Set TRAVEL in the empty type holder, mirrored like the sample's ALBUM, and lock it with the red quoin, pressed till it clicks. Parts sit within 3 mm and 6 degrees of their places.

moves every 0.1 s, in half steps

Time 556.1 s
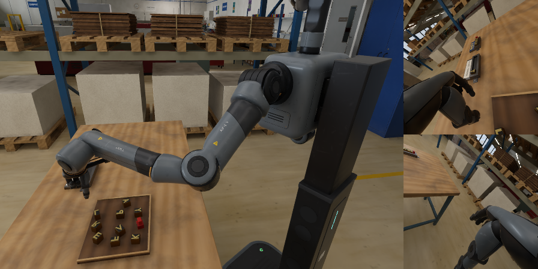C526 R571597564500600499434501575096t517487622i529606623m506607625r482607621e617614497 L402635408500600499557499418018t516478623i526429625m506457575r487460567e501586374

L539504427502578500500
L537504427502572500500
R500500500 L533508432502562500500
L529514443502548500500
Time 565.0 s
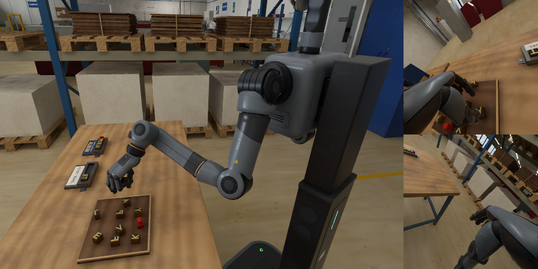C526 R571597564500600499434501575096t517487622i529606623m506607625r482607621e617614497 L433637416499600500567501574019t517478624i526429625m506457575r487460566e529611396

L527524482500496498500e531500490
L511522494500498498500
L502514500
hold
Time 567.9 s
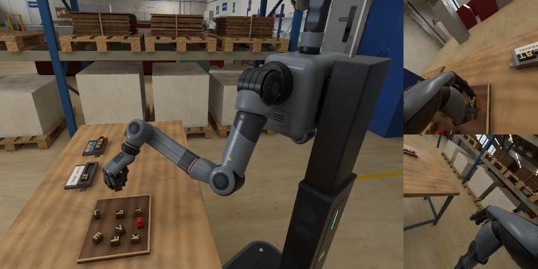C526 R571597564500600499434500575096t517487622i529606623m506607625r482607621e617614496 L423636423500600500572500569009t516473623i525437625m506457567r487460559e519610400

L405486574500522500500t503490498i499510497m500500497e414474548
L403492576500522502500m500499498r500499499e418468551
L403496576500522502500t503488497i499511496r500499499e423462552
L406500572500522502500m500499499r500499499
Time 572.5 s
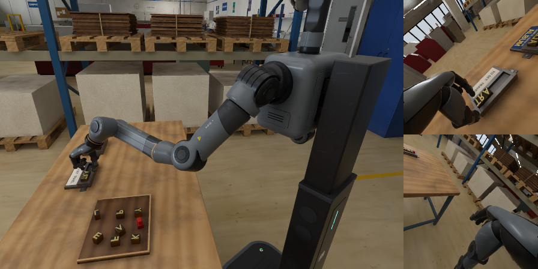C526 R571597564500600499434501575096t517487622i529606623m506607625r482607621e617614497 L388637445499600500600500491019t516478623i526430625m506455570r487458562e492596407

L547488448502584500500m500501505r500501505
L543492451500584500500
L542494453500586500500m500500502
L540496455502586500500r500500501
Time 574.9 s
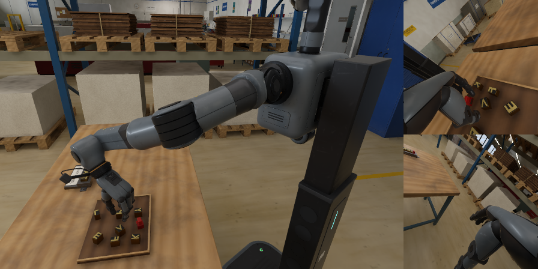C526 R571597564500600499434501575096t517487622i529606623m506607625r482607621e617614496 L439639388500600500408500540019t517478623i526430625m506456575r487460567e487553368

L505518493500510500500
L500512500
hold
hold
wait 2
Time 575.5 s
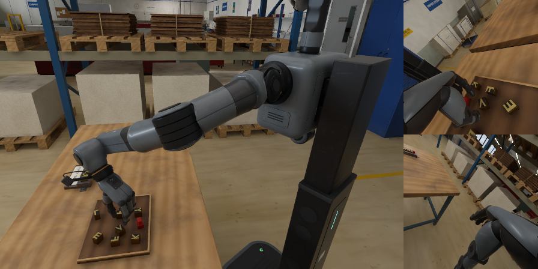C526 R571597564500600499434501575096t517487622i529606623m506607625r482607621e617614496 L439641388500600500409500542019t517478623i526430625m506456575r487460567e488554368

L499504494
L500510488
L500516488
L498518490
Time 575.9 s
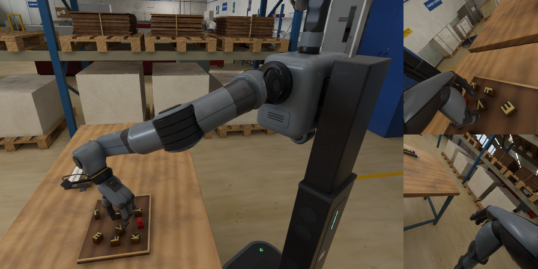C526 R571597564500600499434501575096t517487622i529606623m506607625r482607621e617614496 L439643386500600500409500542019t517478623i526430625m506456575r487460567e488555368

L499518494
L500520498i500501500
L500520500t500499500
L500518500t500497500i500503500
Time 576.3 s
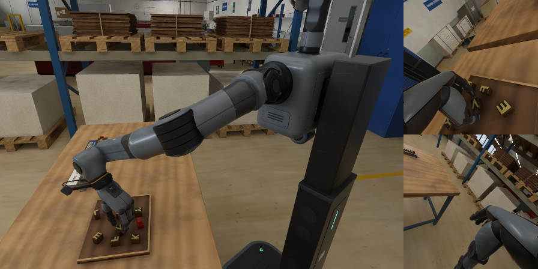C526 R571597564500600499434501575096t517487622i529606623m506607625r482607621e617614496 L438647385500600500409500542018t517478623i526430625m506456575r487460567e488558369

L500514500t500495500i500505500
L500508500i500505500
Lt500496500i500505500
Lt500496500i500501500
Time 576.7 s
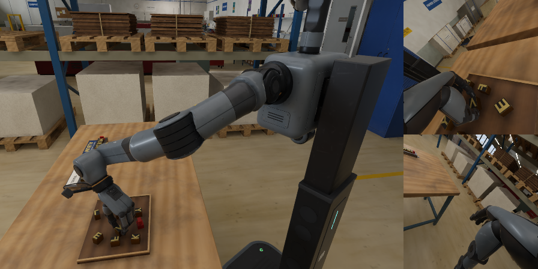C526 R571597564500600499434501575096t517487622i529606623m506607625r482607621e617614496 L438649385500600500409500542012t517474624i525435625m506456575r487460567e488560369

Lt500497500i500504499
Lt501492498i499510497m500500497r500500498
L500498500t502487496i499516495r500500497
L500486500t502486496i499515495m500500497
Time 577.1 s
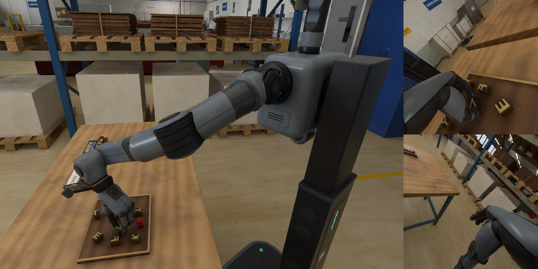C526 R571597564500600499434501575096t517487622i529606623m506607625r482607621e617614496 L438649385500600500409500542010t517473623i525436625m506456573r487459565e488560369

L498470502500496500500t502484496i499516495m500500497r500500497
L491454514500476500500m500500497r500500497
L479446529500452498500m500500497
L466454543500434498500m500500497r500500497
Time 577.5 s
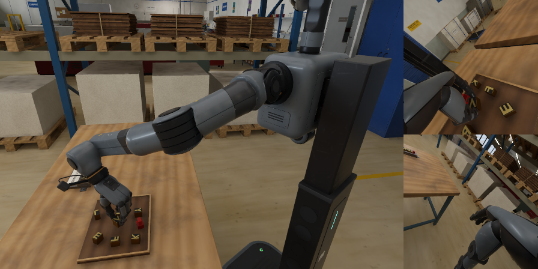C526 R571597564500600499434501575096t517487622i529606623m506607625r482607621e617614496 L436641388500600500403500524009t515472623i525437625m506456569r487459562e487557370

L456468558500424498500
L453480562500418498500t504486496i499514495m500500497r500499497
L455486560500416500500t504487496m500500497
L458490555500416500500t504488497i499513496m500500497r500499498
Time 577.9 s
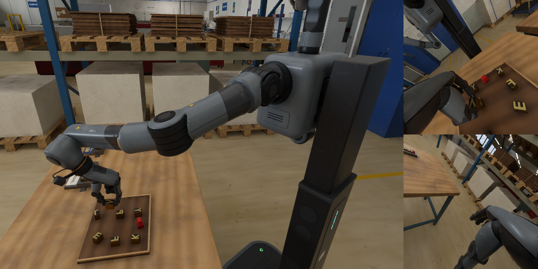C526 R571597564500600499434501575096t517487622i529606623m506607625r482607621e617614496 L426636400500600500406500465009t516472623i525437625m506456566r487459558e483562377

L460492553500418500500t503487497m500499498r500499498e494504511
L460496553500418500500t503485496i499515495
L459496551500416500500r500499499
L463498548500416500500
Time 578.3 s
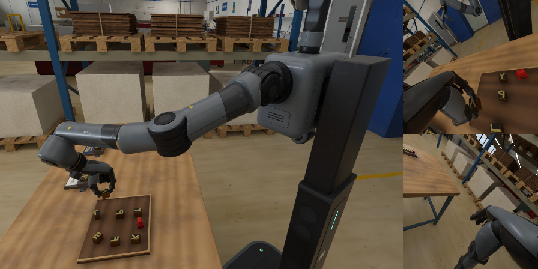C526 R571597564500600499434501575096t517487622i529606623m506607625r482607621e617614496 L417635412501600499444500417010t516472623i525437625m506455564r486458556e482563378

L463498548500416502500e520492467
L462498546500416502500e522488465
L462498546500416502500e518482468
L463500548500416500500
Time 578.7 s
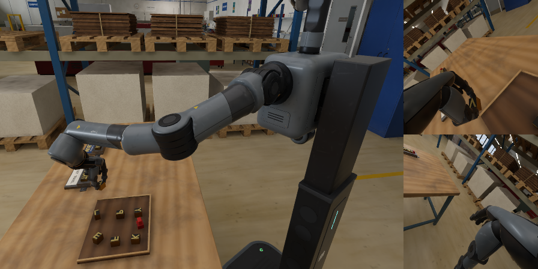C526 R571597564500600499434501575096t517487622i529606623m506607625r482607621e617614496 L409635422501600500505500400010t516472623i525437625m506455564r486457556e486561372

L463500548500418500500
L468500543498426502500
L471500538498434502500
L475500538500438502500e489480506
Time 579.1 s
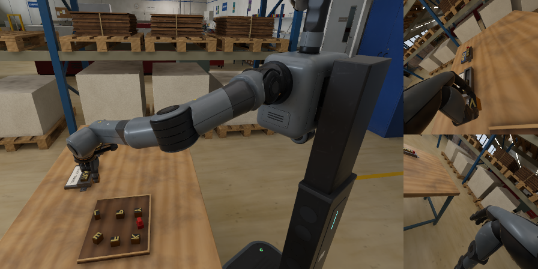C526 R571597564500600499434501575096t517487622i529606623m506607625r482607621e617614496 L401635431502600499558499418010t516472623i525437625m506455564r486457556e485555371

L474500542500438502500e496518511
L472500544500436502500e500548518
L467502549498430502500
L461502553498424502500
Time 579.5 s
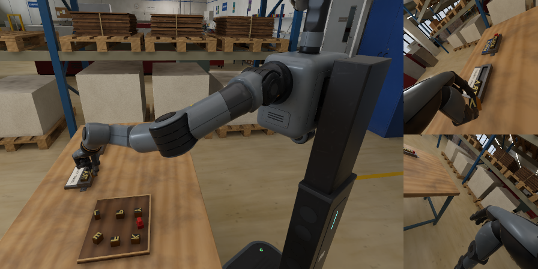C526 R571597564500600499434501575096t517487622i529606623m506607625r482607621e617614496 L394635440502600500590499456010t516472623i525437625m506455564r486457556e484564376

L459504559498420502500
L457506562498422502500
L460506563498428502500
L463508558496438501500
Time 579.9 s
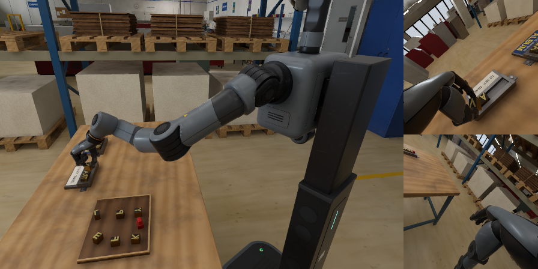C526 R571597564500600499434501575096t517487622i529606623m506607625r482607621e617614496 L384636453501600501599499512010t516472623i525437625m506455564r486457556e479577398

L469512547496450501500
L475516538498460500500
L484518524498472502500
L494518511496486503500t504486497
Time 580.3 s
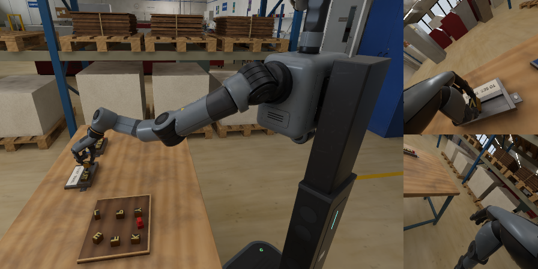C526 R571597564500600499434501575096t517487622i529606623m506607625r482607621e617614496 L378640461501600501591499542010t516472623i525437625m506455564r486457556e476578421

L500512502
hold
L502500498
Lt503487497i499513496
